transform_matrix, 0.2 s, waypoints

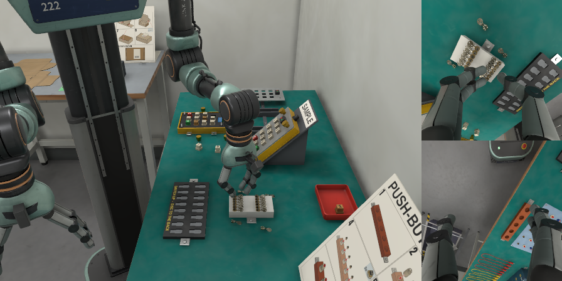R 476 -204 202, 0 0 -100, 0 100 0, 126, tips 0 -75 146, 12 74 147, -12 74 147. L 368 241 80, 0 0 -100, 5 -100 0, 18, tips 0 18 145, 12 -17 146, -12 -17 146. Base. Camera 983 -110 679, -77 35 -54, 44 90 -4
right matrix: -1.000 0.000 -0.002 0.476 0.000 1.000 0.000 -0.204 0.002 0.000 -1.000 0.202; gripper: 0.126; thumb: 0.000 -0.075 0.146; index: 0.012 0.074 0.147; middle: -0.012 0.074 0.147
left matrix: 0.999 0.055 -0.003 0.368 0.055 -0.999 -0.003 0.241 -0.003 0.003 -1.000 0.080; gripper: 0.018; thumb: 0.000 0.018 0.145; index: 0.012 -0.017 0.146; middle: -0.012 -0.017 0.146
base: 0.000 0.000 0.000

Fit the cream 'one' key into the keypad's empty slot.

right matrix: -1.000 0.000 -0.003 0.477 0.000 1.000 -0.001 -0.204 0.003 -0.001 -1.000 0.201
left matrix: 0.999 0.054 -0.003 0.369 0.054 -0.999 -0.003 0.241 -0.003 0.003 -1.000 0.080
base: -0.007 -0.002 0.017
